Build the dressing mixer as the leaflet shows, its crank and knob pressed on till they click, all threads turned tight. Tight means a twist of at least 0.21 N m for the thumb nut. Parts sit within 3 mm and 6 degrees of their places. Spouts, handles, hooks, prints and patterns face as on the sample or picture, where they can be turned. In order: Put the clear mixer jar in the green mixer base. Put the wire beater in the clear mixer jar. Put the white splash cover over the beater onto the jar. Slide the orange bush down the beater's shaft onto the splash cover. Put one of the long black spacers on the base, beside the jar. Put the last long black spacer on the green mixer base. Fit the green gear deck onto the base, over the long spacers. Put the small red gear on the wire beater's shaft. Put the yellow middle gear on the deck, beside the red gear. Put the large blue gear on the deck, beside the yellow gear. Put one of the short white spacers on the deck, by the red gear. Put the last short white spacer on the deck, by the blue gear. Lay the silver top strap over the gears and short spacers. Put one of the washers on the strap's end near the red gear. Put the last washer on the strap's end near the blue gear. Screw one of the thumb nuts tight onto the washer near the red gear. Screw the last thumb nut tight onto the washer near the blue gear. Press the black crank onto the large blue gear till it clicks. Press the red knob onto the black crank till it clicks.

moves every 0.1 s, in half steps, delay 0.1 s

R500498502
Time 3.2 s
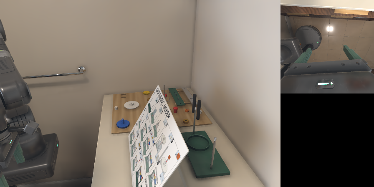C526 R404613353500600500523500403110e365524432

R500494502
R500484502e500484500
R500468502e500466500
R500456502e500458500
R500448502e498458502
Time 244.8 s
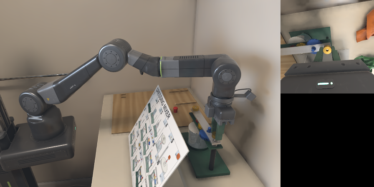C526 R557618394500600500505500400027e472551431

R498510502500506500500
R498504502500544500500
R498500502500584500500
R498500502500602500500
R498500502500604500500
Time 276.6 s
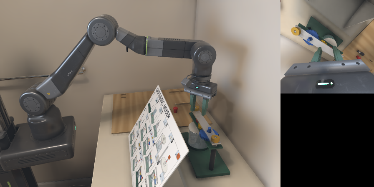C526 R547612431500600499424501565038e458529452

R471506607502466500500
R469512606502466500500
R469516606500466500500
R472520605500466500500
R472524603500466500500
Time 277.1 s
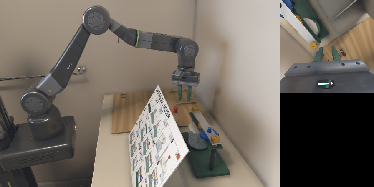C526 R539615460500600499407501537029e452523466

R472530601500466500500
R472532601502466500500
R470536600502466500500
R473546595500470500500
R477560583500474500500
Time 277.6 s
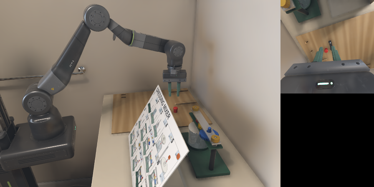C526 R532625488500600500400500505029e450525479

R483572564500478500500
R487580540502486500500
R493568519502494500500
R495546505
R496524501
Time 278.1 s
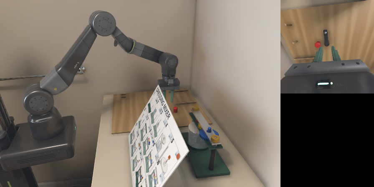C526 R529643501500600500400500491029e454531486

hold
hold
R500498498
hold
hold
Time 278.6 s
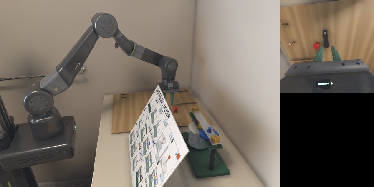C526 R529646501500600500400500491029e455533487

hold
hold
hold
R499498496
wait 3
R500508500
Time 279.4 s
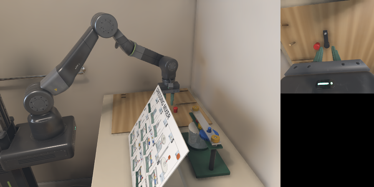C526 R529646501500600500400500491029e455533486

R500520500
R500536498500498500500
R500542498
R500536500
R498524500
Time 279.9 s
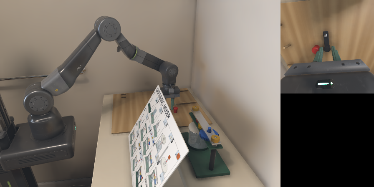C526 R530654501500600500401500490029e458537488

R498512500
hold
hold
R498498498500500500481
hold
hold
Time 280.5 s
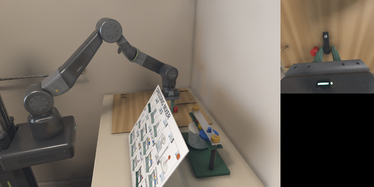C526 R530657501500600500401500490027e459539488

R498498500
R498496500
R498488500
R498474500
R499452496
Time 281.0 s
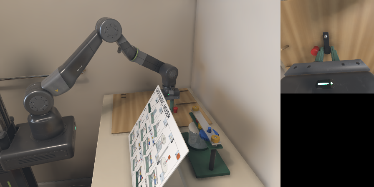C526 R530655501500600500400500490023e459538488

R502430490
R504414476
R509410461
R514418444
R516428432
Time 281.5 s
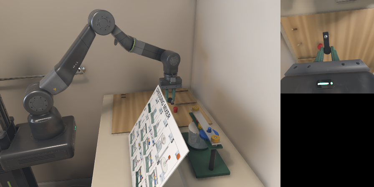C526 R532633493500600500400500490023e452527481

R520438420
R521446414
R521452412500502500500
R522454410
R522458408
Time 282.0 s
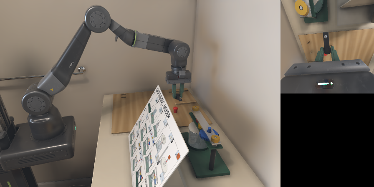C526 R537619472500600500400500491023e452524471

R524460409
R524466409
R524472407
R525476403
R525480403
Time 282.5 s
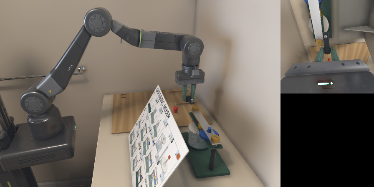C526 R545610446500600500400500491023e455526459

R525486403
R523490403
R523492404
R524492409
R520494422
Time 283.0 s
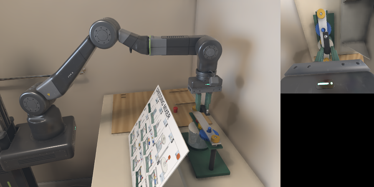C526 R552607419500600501400500491023e463534446

R515498440498502498500
R508506465
R502512486
R499508496
hold
